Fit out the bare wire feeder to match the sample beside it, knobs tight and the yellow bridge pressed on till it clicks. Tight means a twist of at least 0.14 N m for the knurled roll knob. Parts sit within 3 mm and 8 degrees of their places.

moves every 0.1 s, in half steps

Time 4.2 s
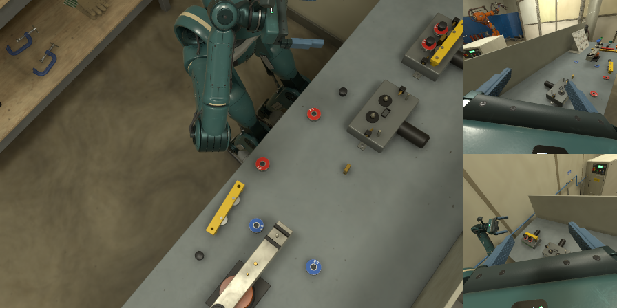C568 R527721414596529506504507400110e461765365 L611766486509516402406534497110e578827547

E442502
hold
hold
hold
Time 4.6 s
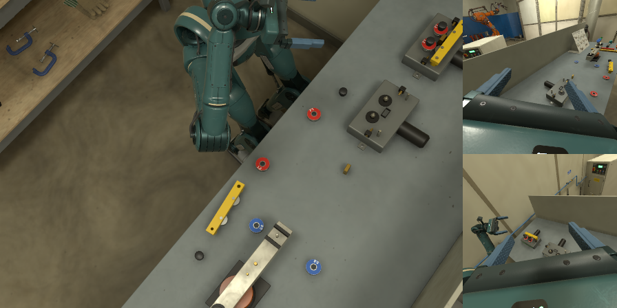C568 R527721414596529506504507400110e461765365 L611766486509516402406534497110e578827547

hold
hold
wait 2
R502530501499506506460
R504562500499512511460
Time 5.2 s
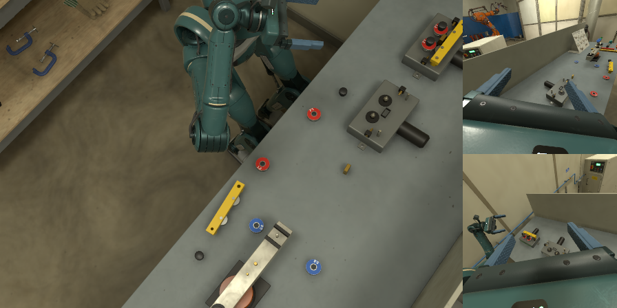C568 R527726414595532503501507400101e460765365 L611766486509516402406534497110e578827547

R509586500500518516460
R513602498500522521500
R524604493500522521500
R535602487501520519500
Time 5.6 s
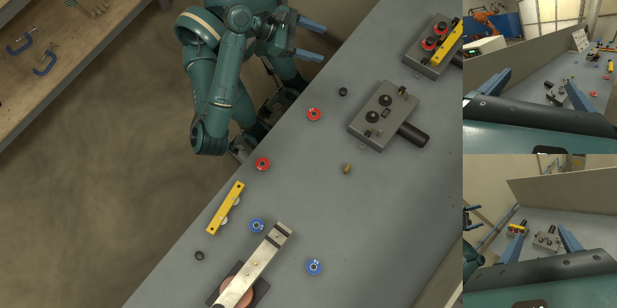C568 R532748413589545488484506401066e460769365 L610766486509516402406534497110e578827547

R544600488503520520500
R549598491503520520500
R548598497503520520500
R542598503504520518500
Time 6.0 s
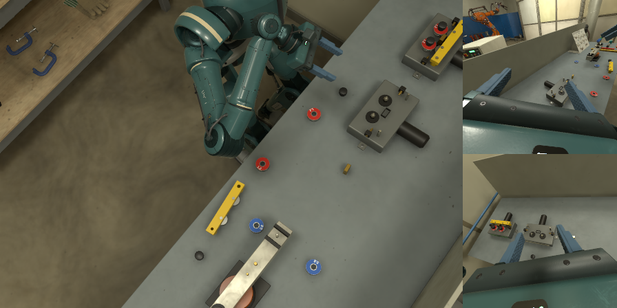C568 R542770411578558476468505405065e467775366 L611766486509516402406534497110e578827547

R535600508505520519500e540510511
R527604513505520519500e536504513
R516604516507522520500e533500514
R505606516507522520500e530498512
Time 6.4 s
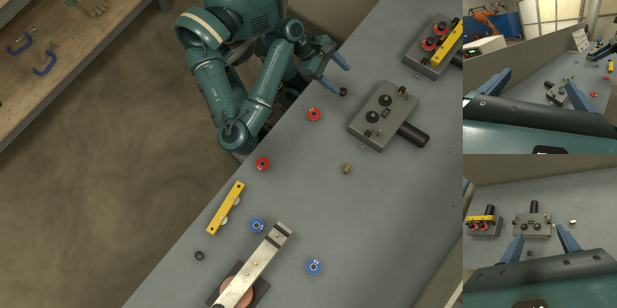C568 R547793413564570468452503412065e476777368 L611766486509516402406534497110e579827547

R494606515508522518500e526506510
R482608515510522519500e525516512
R471606516513522518500e517518510
R463604514511522518500e510530506
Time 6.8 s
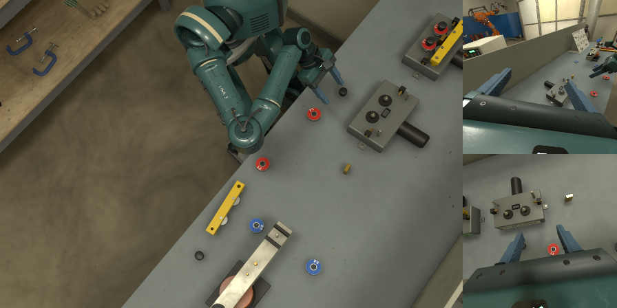C568 R543817417548580464437502422065e481780371 L611766486509516402406534497110e578827547

R456602512511520518500e508526507
R455600511512520516500e499532502
R462596511515520515500e495544504
R472592509513520514500
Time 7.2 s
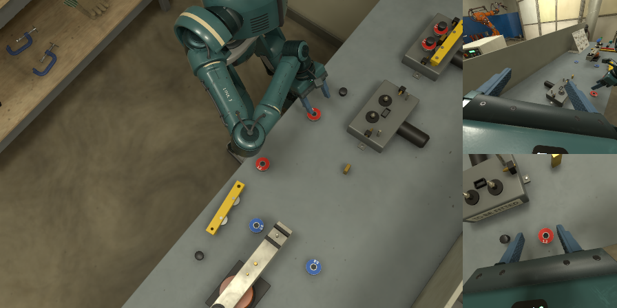C568 R534840419532588466426501433065e482788372 L610766486509516402406534497110e578827547

R485574506508514511500
R495552504506506506500
R501526503503502502500
hold
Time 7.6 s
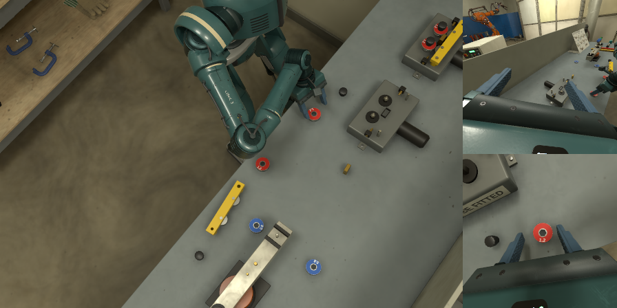C568 R533849420527591467422500437065e481795373 L611766486509516402406534497110e578827547

hold
hold
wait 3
R497514496498506499500
R495530493498512499490
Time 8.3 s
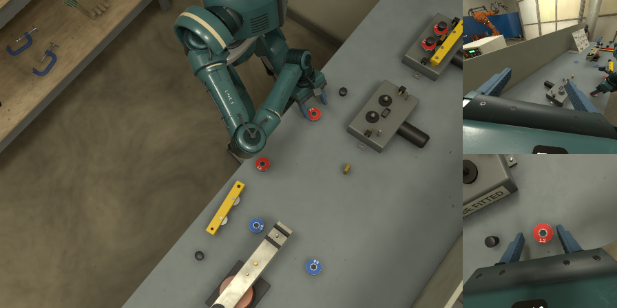C568 R533850419527590466421500438065e481796373 L611766486509516402406534497110e578827547

R496534495
R498528499
R500516500
hold
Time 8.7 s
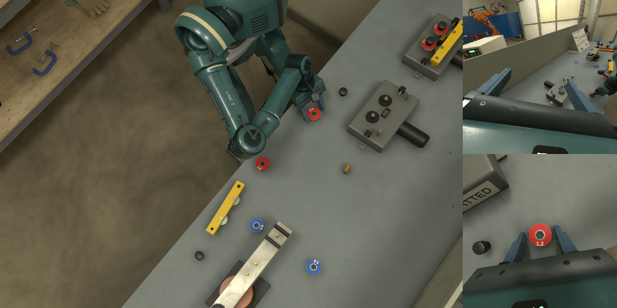C568 R532856419525590465419500441055e481799374 L611766486509516402406534497110e578827547

hold
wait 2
R500500500500500500460
R500502500500500500460
R500502500500500500460
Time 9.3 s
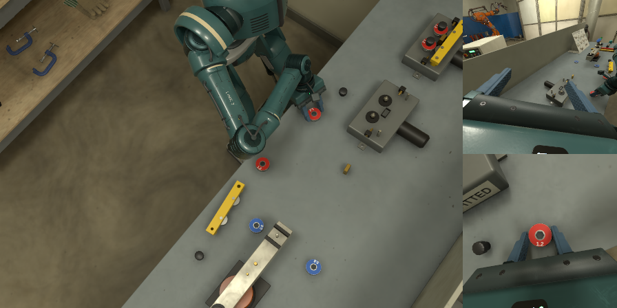C568 R532856419526590465419500441045e481799374 L611766486509516402406534497110e578827547

R500502500500500500460
R500502500500500500490
R500502500500500500490
R500502500500500500490
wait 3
R504484500
R512466500500496500500
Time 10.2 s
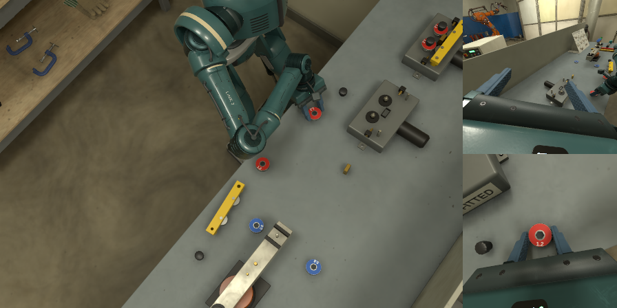C568 R533855419526590465419500441045e481799374 L611766486509516402406534497110e578827547

R535456503500490500500
R557452504500486500500e533464507
R575452505500482500500e538460510
R587454508500480500500
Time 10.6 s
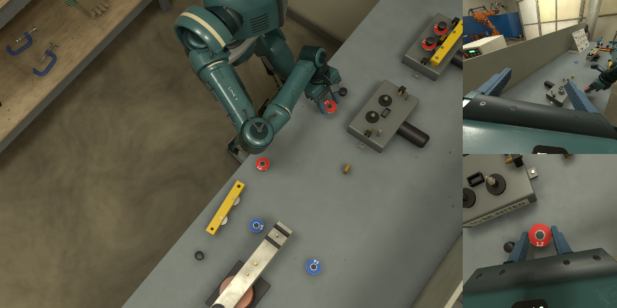C568 R544845419529590468426500433045e487792375 L611766486509516402406534497110e578827547

R592456508500480500500
R593458506499480497500
R595462507499478497500
R594466509500478500500
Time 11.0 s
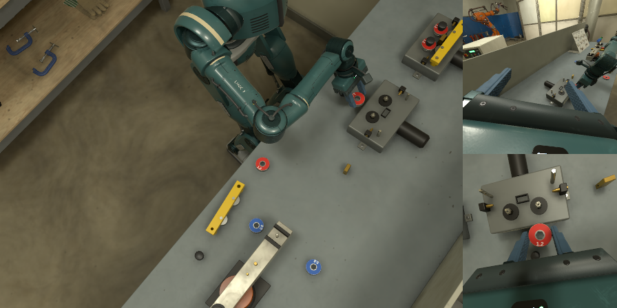C568 R568835421534590474439500421045e497786380 L611766486509516402406534497110e578827547

R595470507499480497500
R592476508499480497500
R578488507499484497500
R559502505501488498500
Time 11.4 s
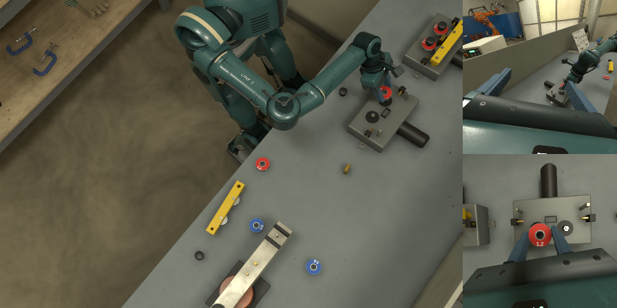C568 R586831423537590478450500413045e506783388 L611766486509516402406534497110e578827547

R531518501500492500500
R509528500
R500520500
R500506500
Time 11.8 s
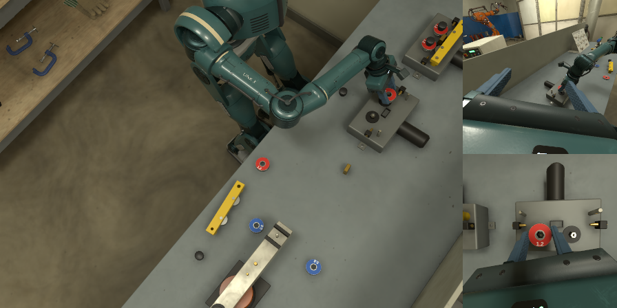C568 R589835423538590479452500412045e508785390 L611766486509516402406534497110e578827547

hold
R498500499
hold
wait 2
R497504501
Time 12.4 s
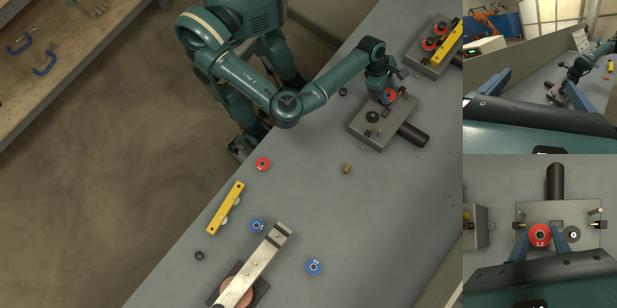C568 R589835423538590479452500412045e508785390 L611766486509516402406534497110e578827547

R496510503501500498500
R496514503
R499516502
R500516500
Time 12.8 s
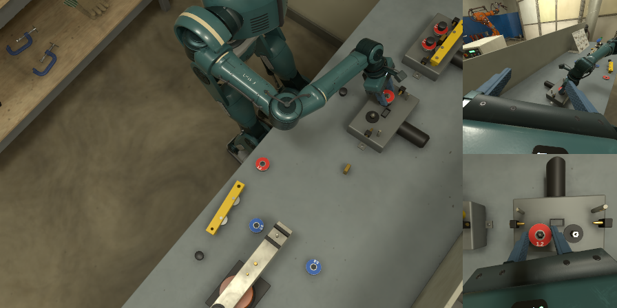C568 R588839423539590480452500412045e507787390 L611766486509516402406534497110e578827547

R500516500
R500516500
R500516500
R500512500
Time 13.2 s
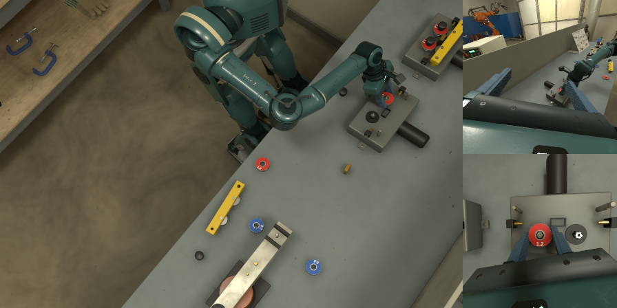C568 R588843423538590479452500412045e507789390 L611766486509516402406534497110e578827547

R500508500
hold
hold
R500506500500500500510
R500504500
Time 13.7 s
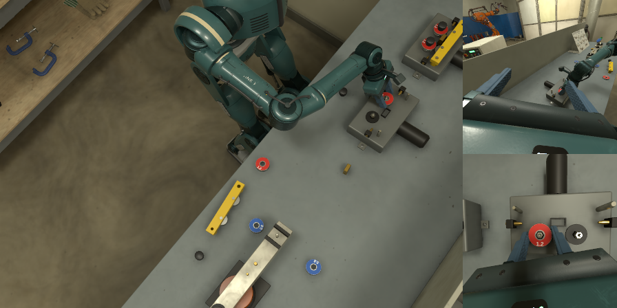C568 R588843423539590479452500412045e507789391 L610766486509516402406534497110e578827547

hold
hold
hold
hold
R498480499
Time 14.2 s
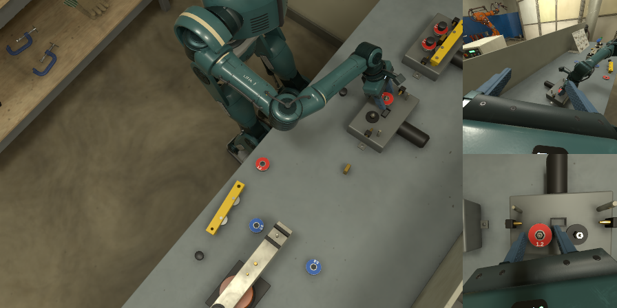C568 R588843423539590479452500412055e507789391 L611766486509516402406534497110e578827547

R493460496500498500510
R475458488500492500500
R454468479501488503500
R432478466501484503500
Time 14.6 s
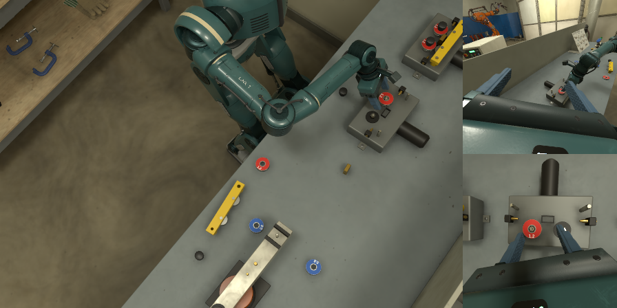C568 R581834420539590482458500409065e502785385 L611766486509516402406534497110e578827547

R415486459500480500500e418486434
R407492457500478500500
R405498456501478503500
R405502456501480503500
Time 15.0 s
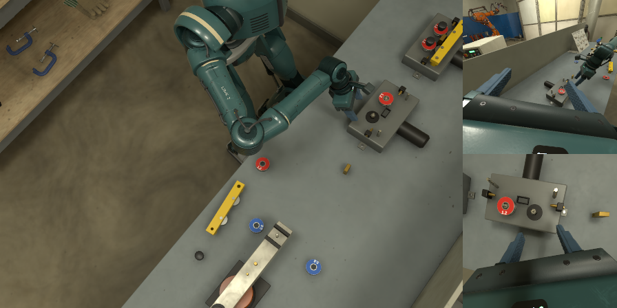C568 R560833410542590489474500404065e482783371 L611766486509516402406534497110e578827547

R405504456501480503500
R405506456501478503500
R404508455501478503500
R404510455501480503500
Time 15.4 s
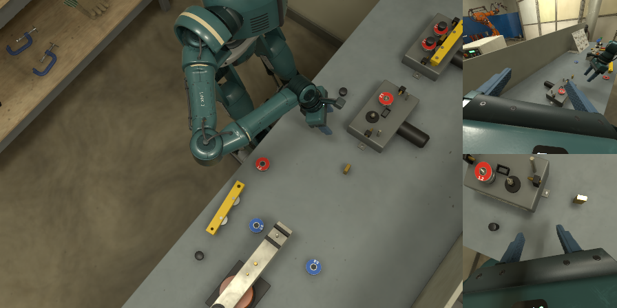C568 R539834400542591496490500401065e456783364 L611766486509516402406534497110e578827547

R405510456500480500500
R407510457500478500500
R405512456501478503500
R405514456501480503500
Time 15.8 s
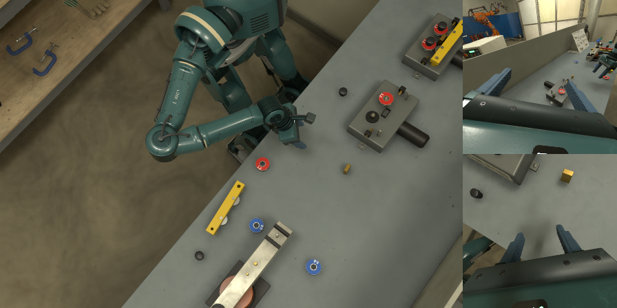C568 R518836391542591503506500400065e427781367 L611766486509516402406534497110e578827547

R407518457499480502500
R407520457499478502500
R409520458499478502500
R417524460500480500500
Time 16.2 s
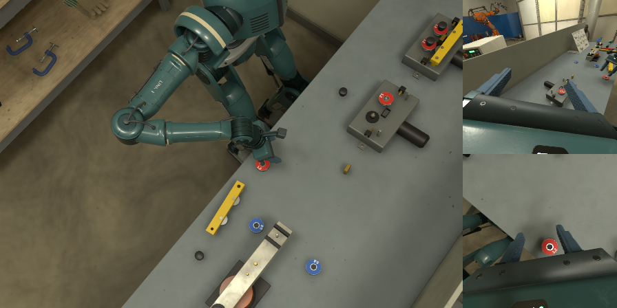C568 R499840383541591508520499402065e404777379 L611766486509516402406534497110e578827547

R431528468502484501500e451488539
R457530478499488502500e476498519
R480530491e495502504
R495520497e501502498
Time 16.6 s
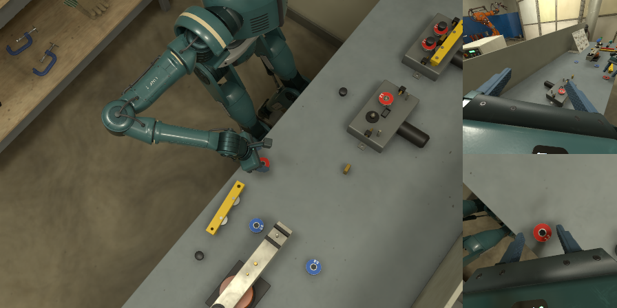C568 R489847378539591511528500404065e397775384 L611766486509516402406534497110e578827547

hold
R500500500
hold
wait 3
R501512498502506501500
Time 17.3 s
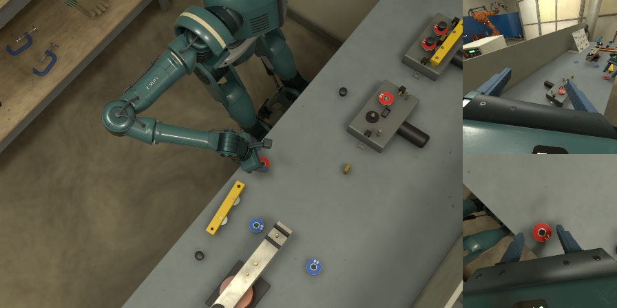C568 R489848378539591511528500404065e397776384 L611766486509516402406534497110e578827547

R503522499502512501500
R503526499501514498500
R501528498501510498491
R501526498500506500500
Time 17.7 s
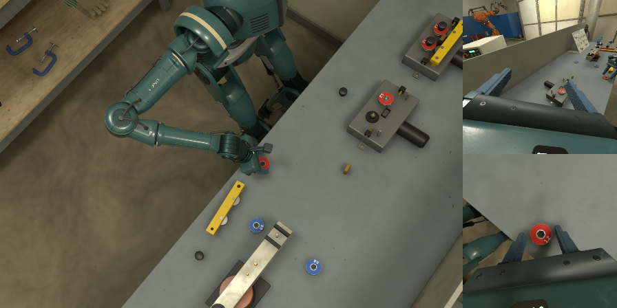C568 R489854377540591508519501402055e398776383 L611766486509516402406534497110e578827547

R500522500
R499514502
hold
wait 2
R500500500500500500460
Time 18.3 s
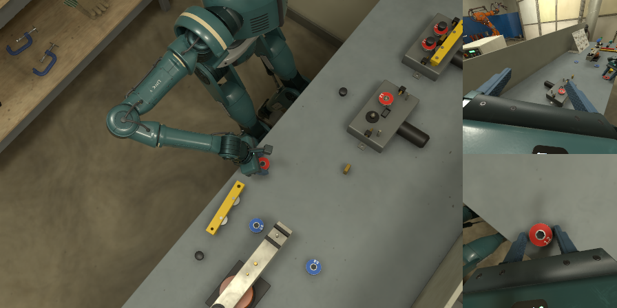C568 R489856378540591508519500402056e399776382 L611766486509516402406534497110e578827547

R501502498500500500460
R501502498500500500460
R500502500500500500460
R500502500500500500490
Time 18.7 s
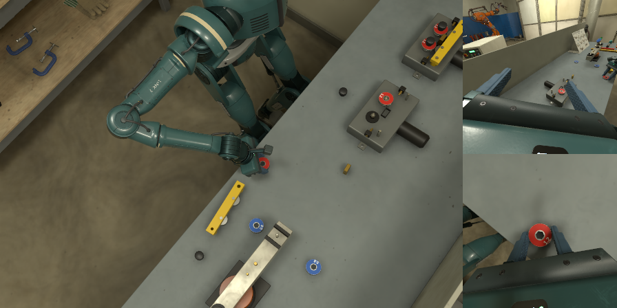C568 R489856377540591508519500402045e399777382 L611766486509516402406534497110e578827547

R500502500500500500490
R500502500500500500490
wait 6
R505484503500502500500
R513468505500504500500
R536460513500506500500
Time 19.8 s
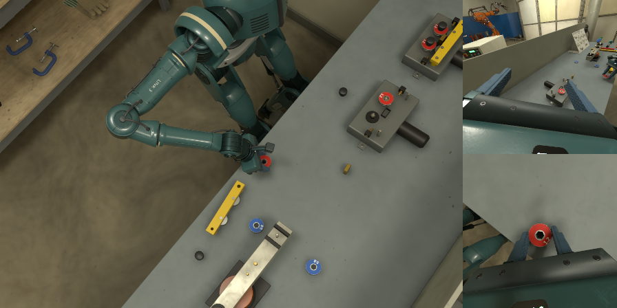C568 R492852378540591507517500401045e399776382 L610766486509516402406534497110e578827547

R559462521500510500500
R578464528500514500500
R588466531500516500500
R589468534500516500500e589512451
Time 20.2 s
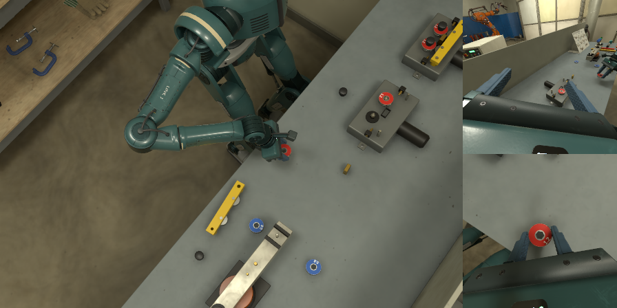C568 R509844385541591503506501400045e412780374 L611766486509516402406534497110e578827547

R591470535501516498500
R592472533499516497500
R592474533500516500500
R592474533500516500500
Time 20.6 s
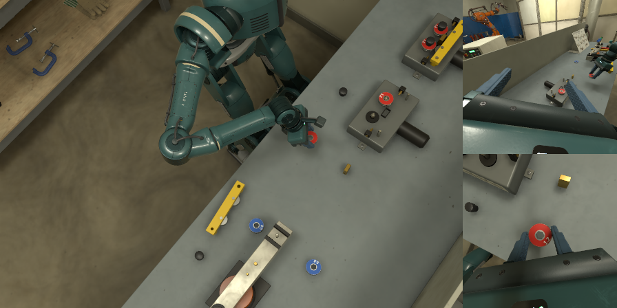C568 R530838392541591498494501400045e435782365 L611766486509516402406534497110e578827547

R591476535498516499500e616496489
R591478535498516499500
R592478536501516498500
R592480536501516498500
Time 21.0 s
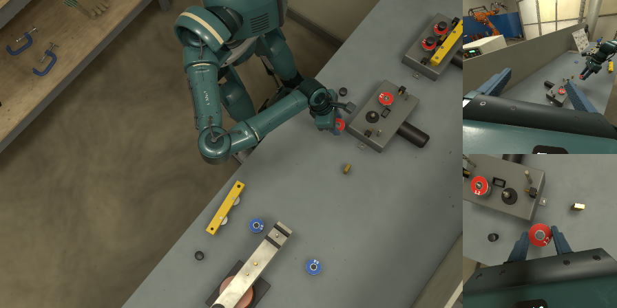C568 R550834400540591493481501402045e461782365 L611766486509516402406534497110e578827547

R592482536500516500500
R592484536500516500500
R589488534499516497500
R576496529499514497500
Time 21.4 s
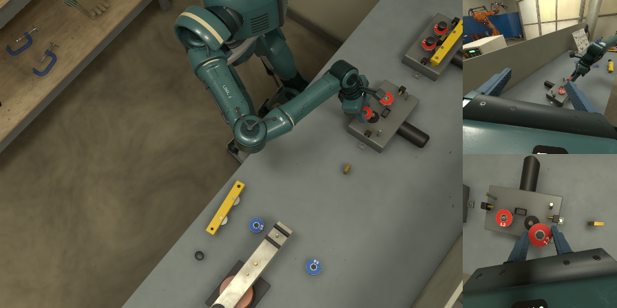C568 R570831407539591488469501405045e484782372 L611766486509516402406534497110e578827547

R561504522500510500500e559494533
R534518512500506500500
R511526504
R500520500
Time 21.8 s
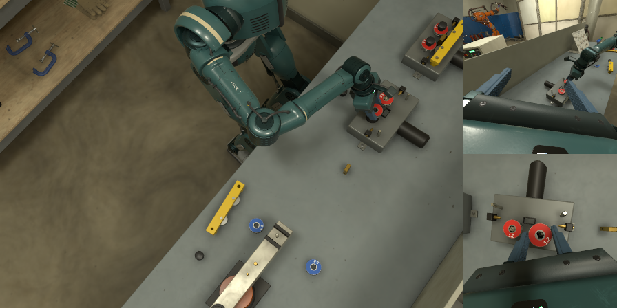C568 R577835410539591487466501406045e493782377 L611766486509516402406534497110e578827547

hold
hold
hold
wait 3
R500504500
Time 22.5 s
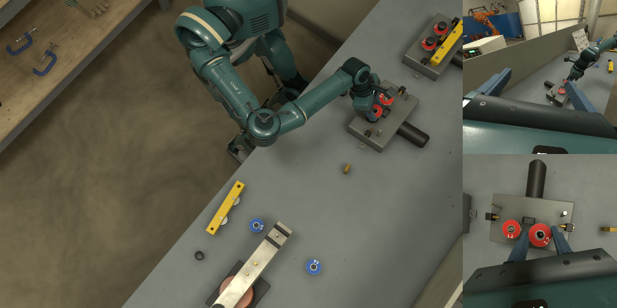C568 R577835409539591487466501406045e492783377 L611766486509516402406534497110e578827547

R500510500
R500516500500498500500
R500516500
R500516500
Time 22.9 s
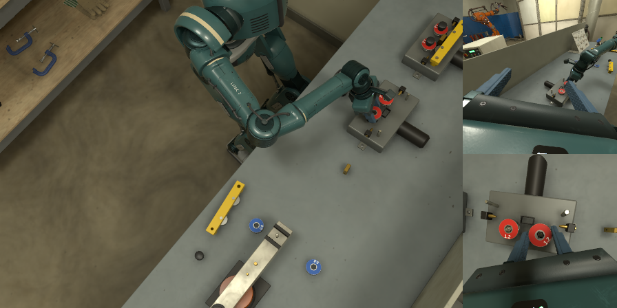C568 R577839409539591487467501406045e492785377 L611766486509516402406534497110e578827547

R500516500
R499516502
R499516502
R500512500
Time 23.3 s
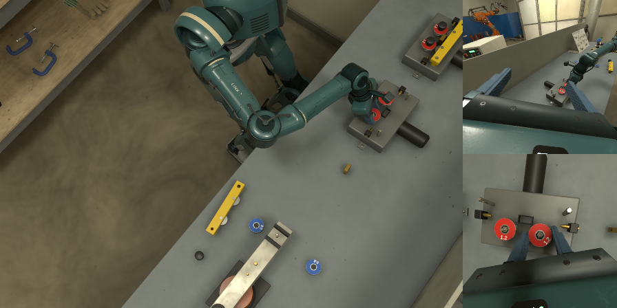C568 R577843409539591487467501406045e492787377 L611766486509516402406534497110e578827547

R500508500
hold
hold
R498506499500500500510
R498504499
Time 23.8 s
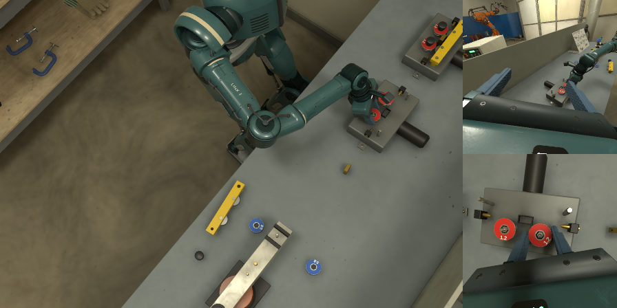C568 R577843409539591487467501406045e492787377 L610766486509516402406534497110e578827547

hold
hold
hold
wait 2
R500482500499496502500
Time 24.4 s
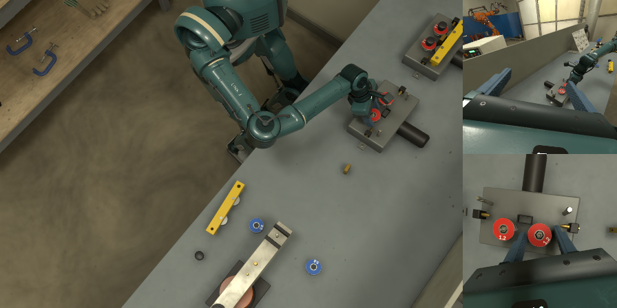C568 R577843409539591487467501406055e492787377 L611766486509516402406534497110e578827547

R498464503501490503491
R492464518501470507500
R482476531502450513500
R475486541500436516500
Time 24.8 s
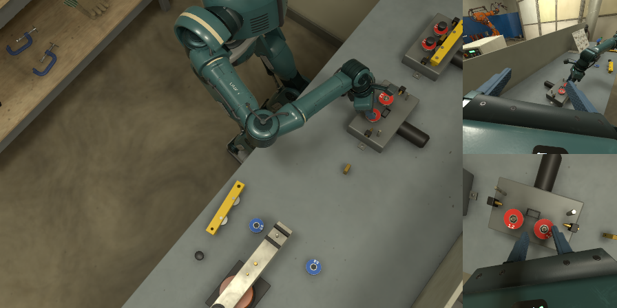C568 R575836413536593496488500401046e492783376 L611766486509516402406534497110e578827547

R468496549499430518500
R466502552496428519500
R467506550495426518500
R466510548493426517500
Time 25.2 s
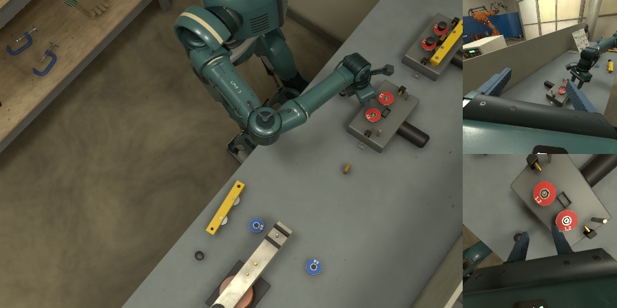C568 R568836424521597509542499409046e494782378 L611766486509516402406534497110e578827547

R465512547489424515500
R465516547486422513500
R468520544484424512500
R473524535485430510500
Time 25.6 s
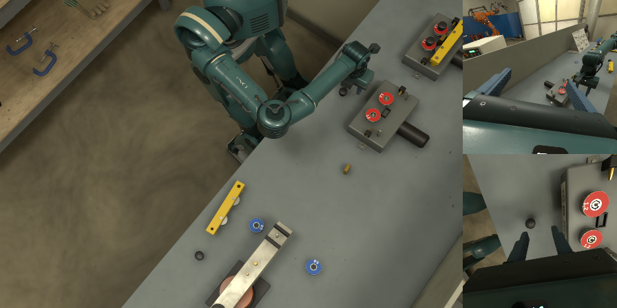C568 R560840435505600506585499448046e500781383 L611766486509516402406534497110e578827547

R478528527487438507500
R487532516491458504500
R495530504495478502500
R500518500
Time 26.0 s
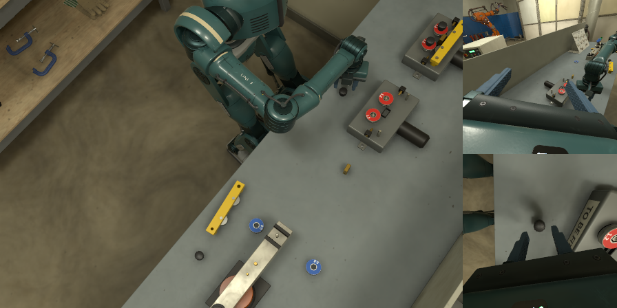C568 R557847438500600500598500480046e504783386 L611766486509516402406534497110e578827547

hold
hold
hold
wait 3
R499512502
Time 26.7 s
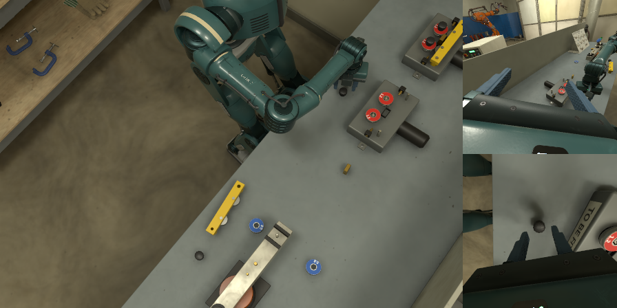C568 R557847438501600500598499480046e504783387 L611766486509516402406534497110e578827547

R499524502502500501500
R501528503
R501528503500500500491
R499524502
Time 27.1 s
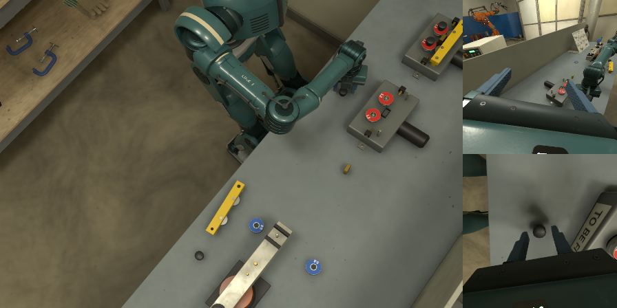C568 R557852439500600500598500480046e504787387 L611766486509516402406534497110e578827547

R500520500
R500512500
hold
hold
